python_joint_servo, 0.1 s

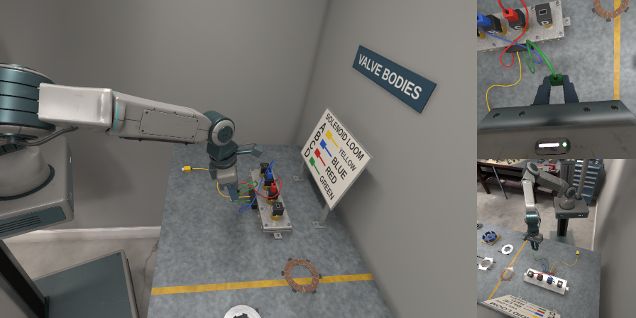R joints 71 58 66 93 117 -53 -144, 592 -296 167, 27 -5 -96, -40 -92 -6, 21. Torso joints 578. Base. Camera 315 -763 684, 41 69 -59, 88 -46 8
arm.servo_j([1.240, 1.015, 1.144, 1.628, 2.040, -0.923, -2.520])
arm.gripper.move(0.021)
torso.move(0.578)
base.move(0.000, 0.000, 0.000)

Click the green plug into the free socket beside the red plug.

arm.servo_j([1.198, 0.999, 1.097, 1.634, 1.884, -0.746, -2.406])
arm.gripper.move(0.000)
